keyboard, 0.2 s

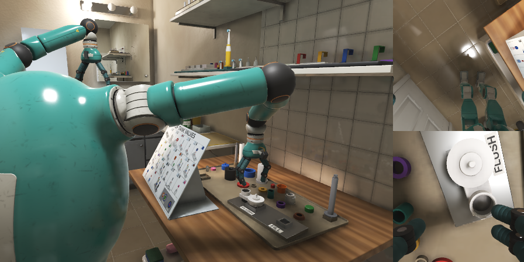R 216 367 874, 0 100 0, -96 0 -29, 67, tips 0 -43 146, 12 41 147, -12 42 147. L -467 22 1142, 0 100 0, 98 0 -18, 126, tips 0 75 145, 12 -74 147, -12 -74 147. Base. Camera 463, 0 21 98, 100 -1 0

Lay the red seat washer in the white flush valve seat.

R> z14 thumb 0 -10 2 index 0 10 2 middle 0 9 2
